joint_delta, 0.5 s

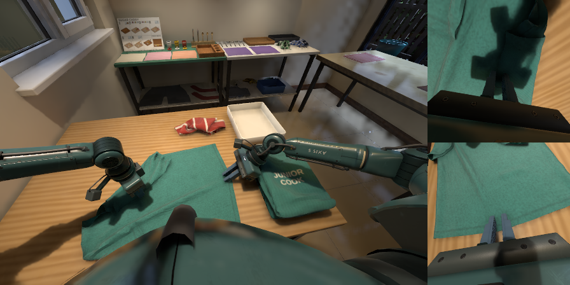R joints 53 55 -79 107 -82 47 -55, 398 -114 818, 0 68 -74, 100 0 0, 13. L joints 87 48 -112 114 77 -68 16, 391 197 817, 0 0 -100, 79 61 0, 15. Torso joints 383. Base. Head -10 46. Camera 108 -14 1312, 68 -12 -72, -17 -99 0

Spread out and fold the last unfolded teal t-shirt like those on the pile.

R499497496496495501502500 L499500502485510499484487 B500500500
